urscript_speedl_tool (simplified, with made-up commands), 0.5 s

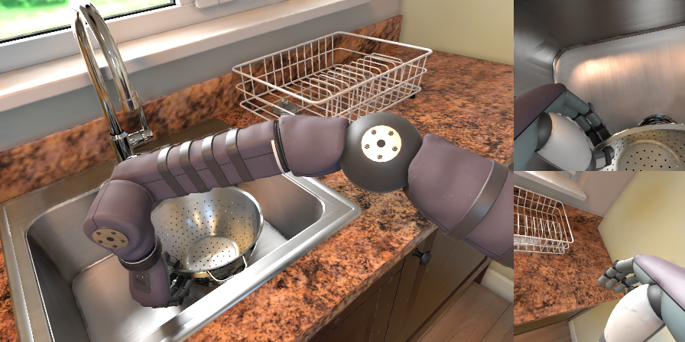R 549 60 553, 0 100 0, 10 0 99, 114, tips 15 -24 137, 21 109 141, 4 109 141, -13 110 136, -28 111 118. L -209 547 431, 27 71 66, 33 -71 63, 3, tips 15 -34 140, 21 -52 141, 4 -52 141, -13 -45 136, -27 -48 121. Camera 1484, -5 59 81, 100 9 0

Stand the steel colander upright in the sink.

right: speedl(in_tool([-0.001, 0.000, 0.000, 0.00, 0.00, 0.00]), a=5)
right: rq_move(0)
right: set_thumb([0.000, 0.000, 0.000])
right: set_index([0.000, 0.000, 0.000])
right: set_middle([0.000, 0.000, 0.000])
right: set_ring([0.000, 0.000, 0.000])
right: set_little([0.000, 0.000, 0.000])
left: speedl(in_tool([0.000, 0.000, 0.000, 0.00, 0.00, 0.00]), a=5)
left: rq_move(201)
left: set_thumb([0.001, 0.069, 0.013])
left: set_index([0.002, -0.053, 0.010])
left: set_middle([-0.002, -0.040, 0.008])
left: set_ring([0.002, -0.033, 0.000])
left: set_little([0.002, -0.027, 0.000])
